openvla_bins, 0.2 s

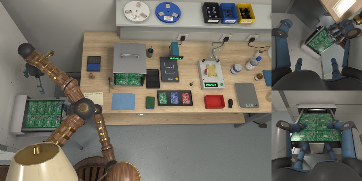R -553 167 1553, -98 10 18, 13 -40 91, 100, tips 0 -60 179, 59 0 179, 0 59 178, -60 0 178. L -570 -92 1332, -7 38 92, 100 0 8, 195, tips 0 110 179, 110 0 179, 0 -110 179, -110 0 179. Camera 1574, 7 -38 -92

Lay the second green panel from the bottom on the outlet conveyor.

134 128 127 128 128 128 130 128 128 128 128 128 128 128 128 128 128 128 128 128 128 128 128 128 128 255 128 128 128 128 128 128 128 128 128 128 128 128
